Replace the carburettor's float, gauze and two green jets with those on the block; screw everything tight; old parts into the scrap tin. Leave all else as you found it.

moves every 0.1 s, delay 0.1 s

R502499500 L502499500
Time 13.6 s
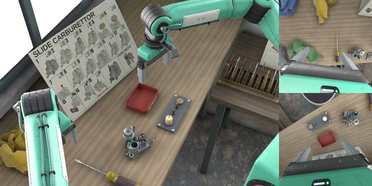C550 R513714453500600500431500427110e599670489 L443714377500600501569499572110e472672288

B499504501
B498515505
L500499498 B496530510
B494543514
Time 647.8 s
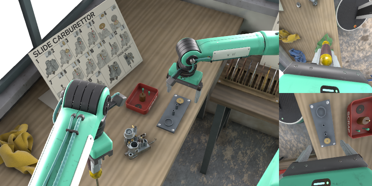C550 R541753459500600499412501548100e633699473 L473682351493600494561500421031e457648265

hold
hold
hold
R497501500500498500460
R495503502501497500460
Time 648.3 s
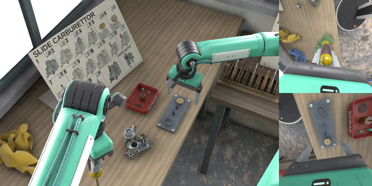C550 R541753459500600499412500548100e633699473 L473682351493600494561500421031e457648265

R496505502501498500460
R499506500501500501460
R500507499500500501476
R501507499500500500500
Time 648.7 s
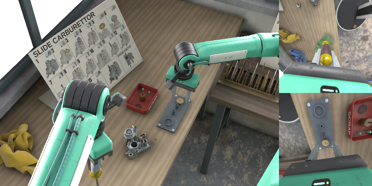C550 R539756460499600500411499545032e632700473 L473682351493600494561500421031e457648265

R501506499
R500505499
R500504499
R500502499
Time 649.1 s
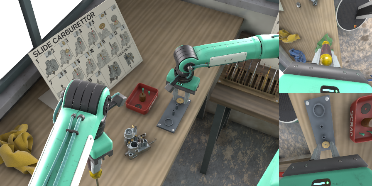C550 R539759460500600500411500545032e632701473 L473682351493600494561500421031e457648265

R501501499
hold
hold
hold
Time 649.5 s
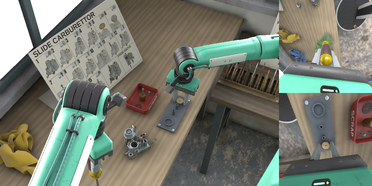C550 R539760460500600500411500545032e632702473 L473682351493600494561500421031e457648265

R500499499500500500497
hold
R501499500500500500497
hold
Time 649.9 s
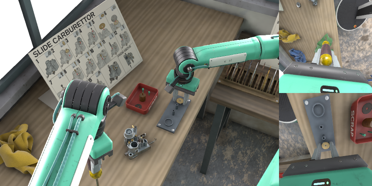C550 R539760460500600500411500545026e632702473 L473682351493600494561500421031e457648265

R500498499500500500497
hold
R500499499500500500497
hold
hold
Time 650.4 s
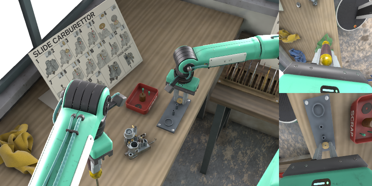C550 R539760460500600500411500545023e632702473 L473682351493600494561500421031e457648265

R501499499500500500496
R501499499500500500508
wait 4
R500497499
R500493499
R500486499
R501478499
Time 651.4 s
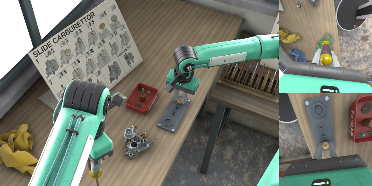C550 R539758460500600499411500545023e632701473 L473682351493600494561500421031e457648265

R501467499
R499461497
R489463489500502500500e483485502 Le499501502
R479472479500505500500
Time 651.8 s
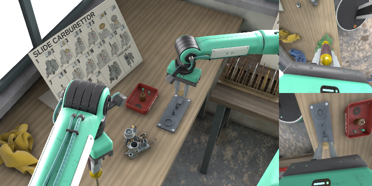C550 R538744459499600500411500546023e629696473 L473682351493600494561500421031e457648265

R470485470501507500500
R464495465500508500500
R462499464500509500500
R463499463500509500500
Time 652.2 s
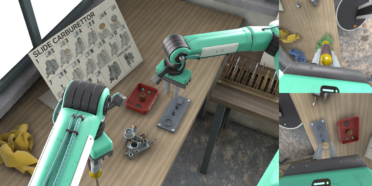C550 R525739446500600500417500555023e611694473 L473682351493600494561500421031e457649265

R463499463500509500500e453496493
R463499463500509501500e453496490
R463499464500509501500e453496487
R463499464500509501500
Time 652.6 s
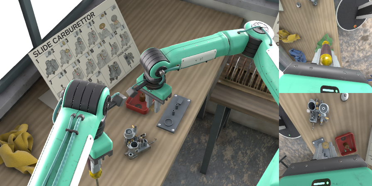C550 R508739431500600500425500566023e590692469 L473682350493600494561500421031e457649265

R464498465500508501500
R468500468500507500500
R478505478500505500500
R488510487500503501500
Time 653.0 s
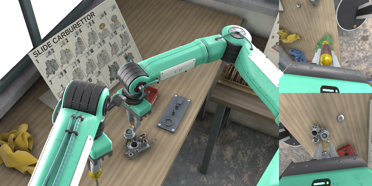C550 R493739416501600500433500575023e573692462 L473682350493600494561500421031e457649265

R496508495
hold
R501499500
hold
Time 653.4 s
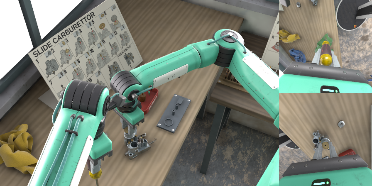C550 R491742414500600500435500576023e572693461 L473682350493600494561500421031e457649265

hold
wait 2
R502499501
hold
hold
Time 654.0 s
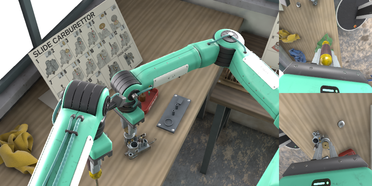C550 R491742415500600500435500576023e572693461 L473682350493600494561500421031e457649265

hold
R502502500500501500500
R504505501
R503506501
R502504500
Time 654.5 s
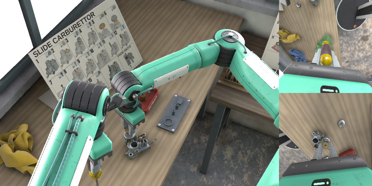C550 R492743415500600500435500576023e573694462 L473682350493600494561500421031e457649265

R501503500
hold
hold
hold
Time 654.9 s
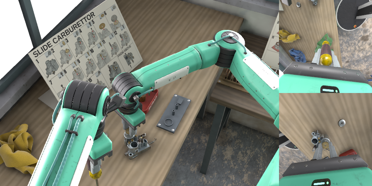C550 R492745415500600500435500576023e573694462 L473682350493600494561500421031e457649265

R501500499
hold
R501500500
R501500500
R501501500
hold
R501499500
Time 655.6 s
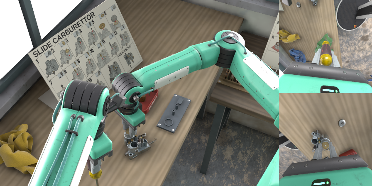C550 R492745415500600500435500576023e573695462 L473682350493600494561500421031e457649265

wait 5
R501499499500500500510
hold
hold
hold
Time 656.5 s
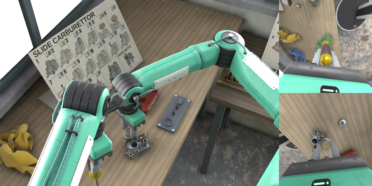C550 R492745415500600500435500576033e573695462 L473682350493600494561500421031e457649265

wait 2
R501498500
R502496500
R502496500
R501497500
R501498500
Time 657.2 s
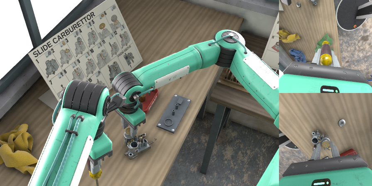C550 R492744415500600500435500576033e573694462 L473682350493600494561500421031e457649265

hold
hold
R501499499500500500485
hold
hold
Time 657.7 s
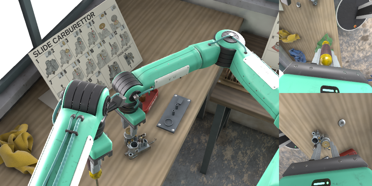C550 R492744415500600500435500576018e573694462 L473682350493600494561500421031e457649265

R501499500
hold
R501500500
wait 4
R501500500
R501501500
